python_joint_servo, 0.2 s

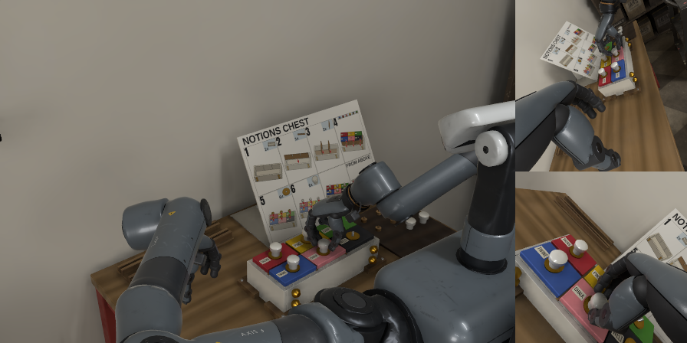R joints 95 77 -107 137 44 -49 81, 503 -95 118, 1 0 -100, 94 34 1, 24, tips 17 26 123, 25 67 124, 6 67 124, -13 40 66. L joints 90 116 -83 136 125 -51 -28, 438 260 209, 1 0 -100, -52 85 0, 66, tips 17 -6 124, 27 -88 125, 6 -88 125, -13 -40 67. Torso joints 590. Base. Camera -333 623 936, 73 -47 -50, -54 -84 0
right.servo_j([1.656, 1.352, -1.862, 2.399, 0.768, -0.853, 1.415])
right.gripper.move(0.024)
right.move_thumb(0.017, 0.026, 0.123)
right.move_index(0.025, 0.067, 0.124)
right.move_middle(0.006, 0.067, 0.124)
right.move_ring(-0.013, 0.040, 0.066)
left.servo_j([1.575, 2.029, -1.446, 2.374, 2.186, -0.882, -0.488])
left.gripper.move(0.066)
left.move_thumb(0.017, -0.006, 0.124)
left.move_index(0.027, -0.088, 0.125)
left.move_middle(0.006, -0.088, 0.125)
left.move_ring(-0.013, -0.040, 0.067)
torso.move(0.590)
base.move(0.000, 0.000, 0.000)

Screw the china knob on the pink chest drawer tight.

right.gripper.move(0.022)
right.move_thumb(0.017, 0.028, 0.123)
right.move_middle(0.006, 0.065, 0.124)
right.move_ring(-0.013, 0.040, 0.067)
left.move_index(0.028, -0.088, 0.125)
